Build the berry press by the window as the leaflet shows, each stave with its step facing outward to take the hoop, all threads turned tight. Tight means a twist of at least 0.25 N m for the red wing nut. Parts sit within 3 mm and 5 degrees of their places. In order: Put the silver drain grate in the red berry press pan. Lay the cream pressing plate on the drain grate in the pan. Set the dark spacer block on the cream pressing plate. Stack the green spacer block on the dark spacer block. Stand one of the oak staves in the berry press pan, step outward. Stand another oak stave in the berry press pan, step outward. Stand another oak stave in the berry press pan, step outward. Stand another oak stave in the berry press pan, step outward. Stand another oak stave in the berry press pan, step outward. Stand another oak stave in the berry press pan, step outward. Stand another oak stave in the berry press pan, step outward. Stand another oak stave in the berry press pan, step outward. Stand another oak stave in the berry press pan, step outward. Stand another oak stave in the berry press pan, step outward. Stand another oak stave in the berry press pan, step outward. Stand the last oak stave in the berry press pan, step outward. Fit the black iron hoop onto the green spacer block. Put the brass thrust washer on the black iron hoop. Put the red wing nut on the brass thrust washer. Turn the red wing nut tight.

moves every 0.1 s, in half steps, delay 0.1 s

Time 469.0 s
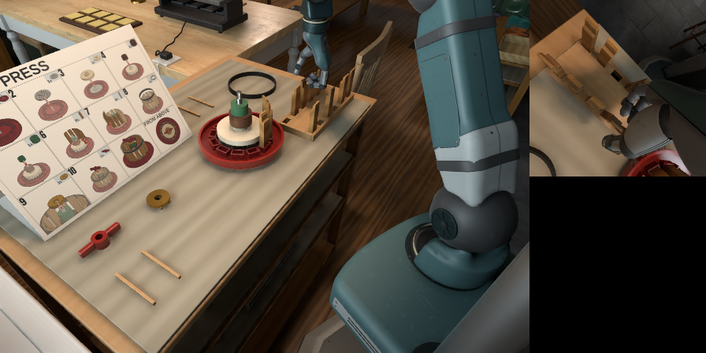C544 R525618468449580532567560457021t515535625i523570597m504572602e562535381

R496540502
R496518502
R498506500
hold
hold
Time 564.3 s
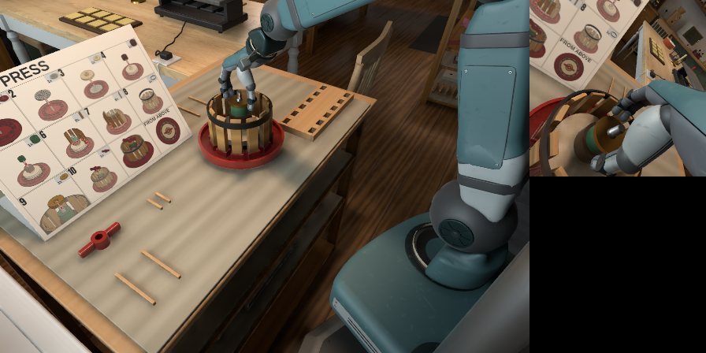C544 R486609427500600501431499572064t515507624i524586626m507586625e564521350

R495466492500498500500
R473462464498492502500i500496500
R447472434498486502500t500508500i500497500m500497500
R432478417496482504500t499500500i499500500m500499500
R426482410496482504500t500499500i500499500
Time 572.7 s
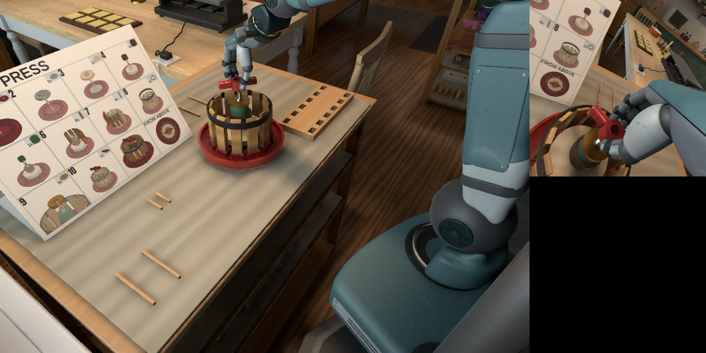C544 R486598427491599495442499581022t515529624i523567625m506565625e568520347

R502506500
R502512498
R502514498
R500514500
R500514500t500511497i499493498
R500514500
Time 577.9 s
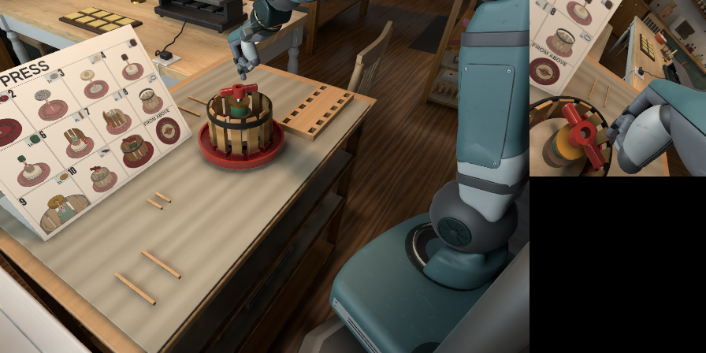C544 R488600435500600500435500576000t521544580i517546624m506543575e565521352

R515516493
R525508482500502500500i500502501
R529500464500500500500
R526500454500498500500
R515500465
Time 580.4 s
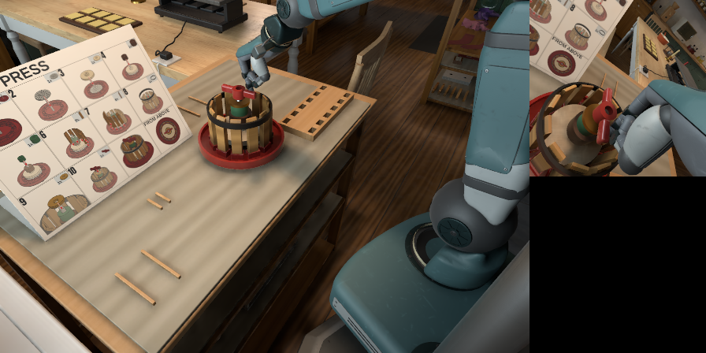C544 R493603423500600500432500573000t521544580i517550625m506543575e571519344

R440502473500486500500
R430502499500490500500i500500499
R438502529i500499500
R458502553500502500500
R491500564500508500500
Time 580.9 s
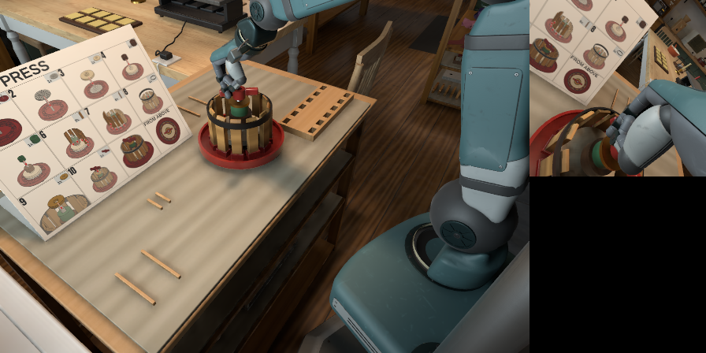C544 R479603424500600501427500568000t521544580i517548624m506543575e565521349

R521500564500512500500i499500500
R549500544500514502500
R565500521500514502500
R565500489i500501500
R557502464
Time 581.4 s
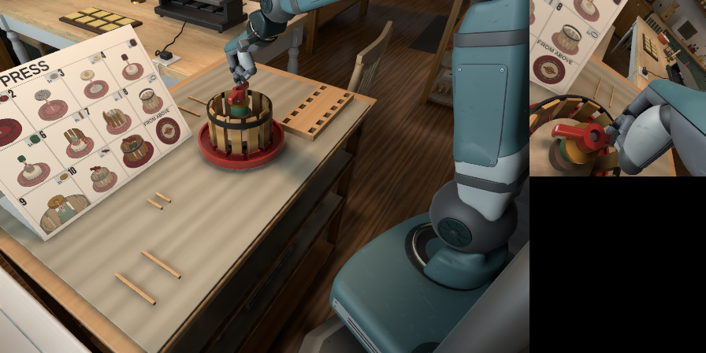C544 R489603434499600500435499576000t521544580i517550625m506543575e566521351

R532502442500496498500
R503500434500490500500i499501500
R470500444500486500500i500499500
R447502460500486500500i500497499
R433502489498488498500
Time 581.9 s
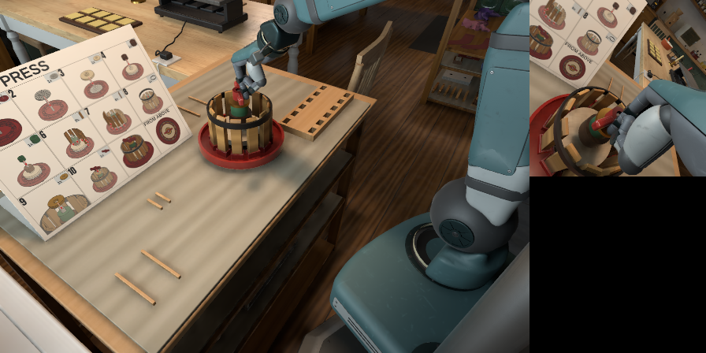C544 R488604420499600501429499570000t521544580i517550625m506543575e570520344

R432502519i500497499
R450502546500500500500i500498500
R477502560500506502500
R511500563500512502500i500499500
R538500555500514500500i500501500
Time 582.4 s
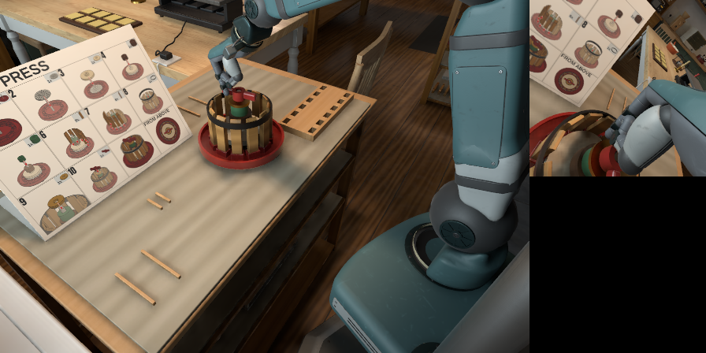C544 R479604429500600500429500570000t521544580i518545623m506543575e561522352

R560500531502512500500
R568500501502510500500i499503501
R560500470i499503501
R544502449500500500500i499502501
R513502439500492500500i500501500
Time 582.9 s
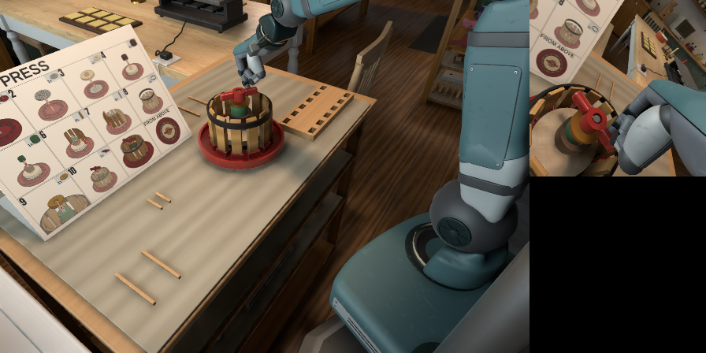C544 R493604429499600501435499576000t521544580i517551625m506543575e569520347

R483502437500486498500i500498499
R453502454498484498500i500498499
R436500477498486500500
R431502509
R439502536
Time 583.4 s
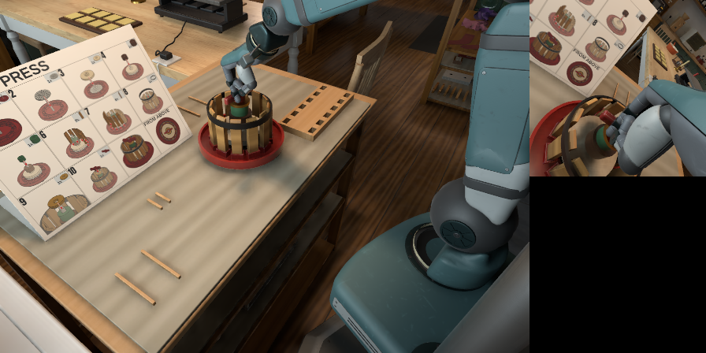C544 R484604420500600501427500568000t521544580i517548624m506543575e568520345

R466502558500504500500i500501501
R495502568500510500500
R525500562500514502500i500499500
R549500548502514502500i500498499
R560500523502512500500i500499499
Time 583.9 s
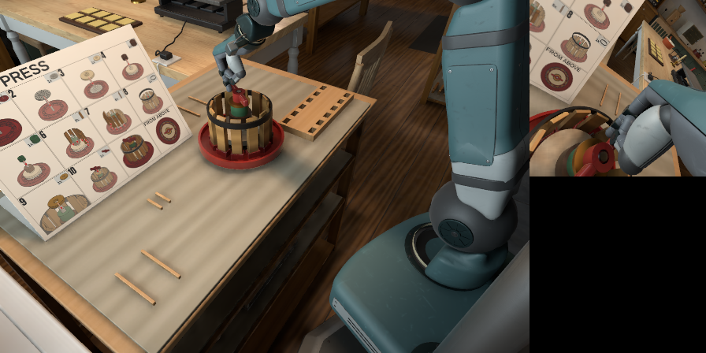C544 R483605435500600500433500574000t521544580i517547624m506543575e561523355

R564500501500508500500
R555500482500506500500i500498499
R544500471i500498499
R531500466
R519500465500496498500i500496499
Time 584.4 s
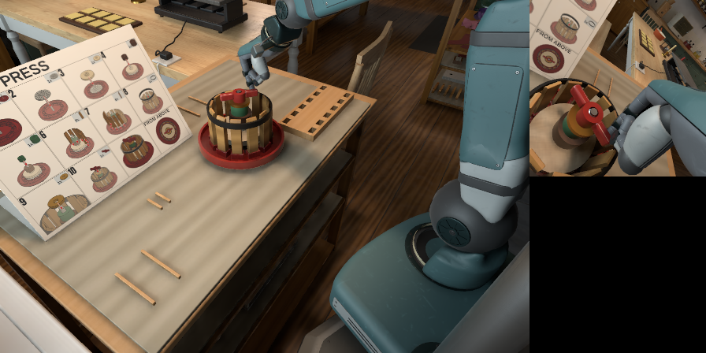C544 R494605432499600501437499577000t521544580i517547624m506543575e568521349

R507500466i501494498
R500500470498496500500
R498502476498496500500
R496502480
R495502484i502487495
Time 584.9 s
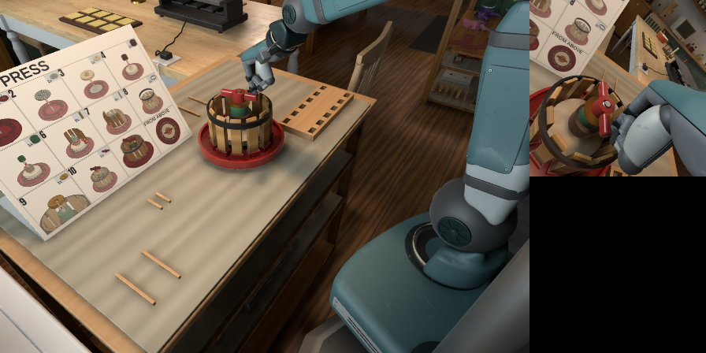C544 R496605426499600501434499575000t521544580i516552626m506543575e572519344

R497502490500498500500i503485494
Ri503484494
Ri503483493
Ri502483493
Ri501486494
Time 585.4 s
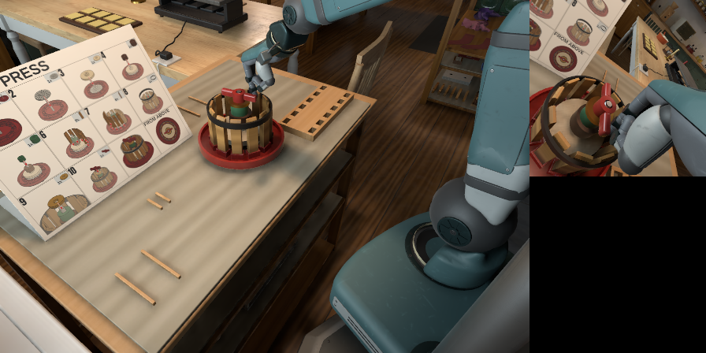C544 R496605426499600501434499575000t521544580i519551626m506543575e572519344

Ri501485493
Ri501485493
R498502502498500500500i504481492
R499498510498502498500i503482492
R499486514500502500500i501485493
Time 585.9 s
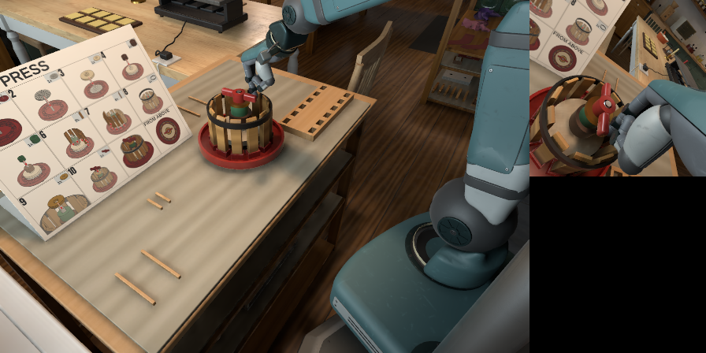C544 R496605426500600500435500576000t521544580i518543623m506543575e571519345

R503468514500502500500i502490495
R506444504500502500500
R513430489i499503502
R530428468i499507503
R544436451i499507503
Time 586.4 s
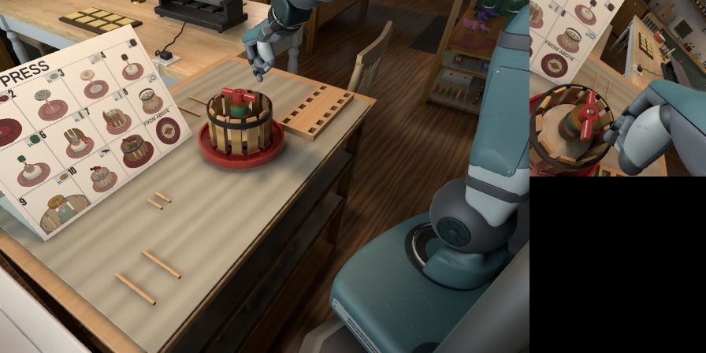C544 R498593426500600501435500576000t521544580i519540622m506543575e574519342

R542454453
R531470466
R515486483
Ri499502501
hold
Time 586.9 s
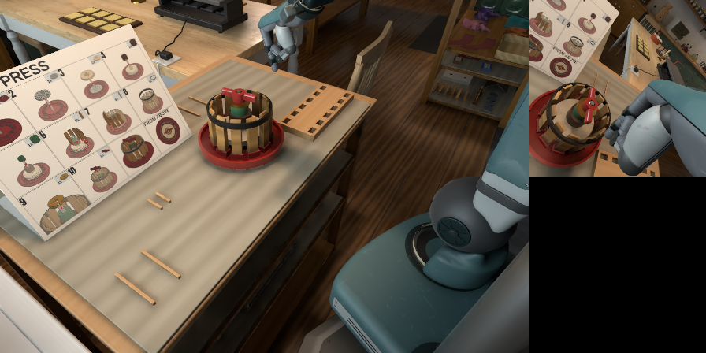C544 R506584417500600501436499577000t521544580i518544623m506543575e583518330

hold
Rt500501502i500504501
Rt499498517i499518504m499501511
Rt497481538i500538505m498510532
Rt496458540i501547501m498538546
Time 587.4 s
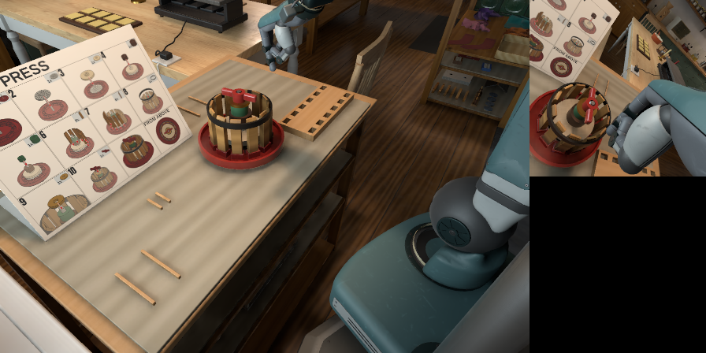C544 R506584418500600501436500576000t520542598i517564628m506544588e583518330

Rt496448525i504541496m499559537
Rt498463508i504525495m500552518
Rt499480499m500526502
Rt499492499m500511500
Rm500504500
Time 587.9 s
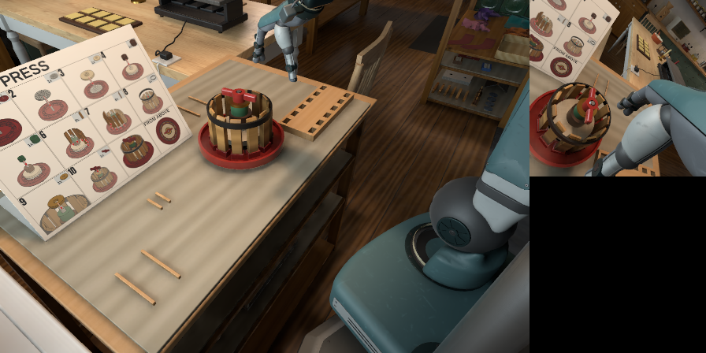C544 R506584418500600501436500576096t516491624i521604625m504603625e583518330

hold
hold
hold
hold
hold
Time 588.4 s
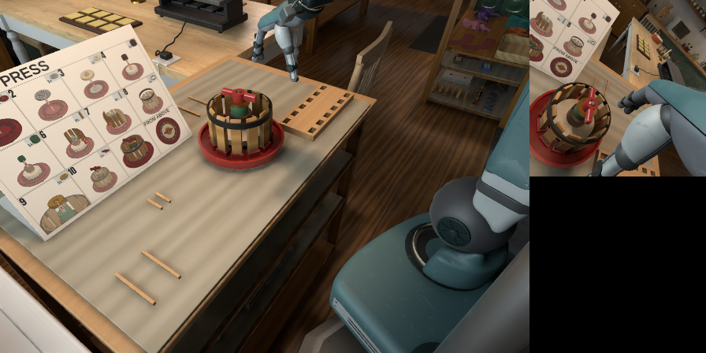C544 R506584418500600501436500576096t515488623i521606624m504606625e583518330

hold
hold
hold
hold
hold
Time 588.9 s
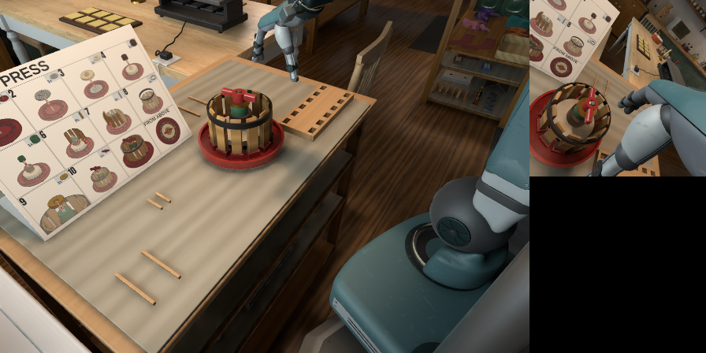C544 R506584418500600501436500576096t515488623i521606624m504606625e583518330

done
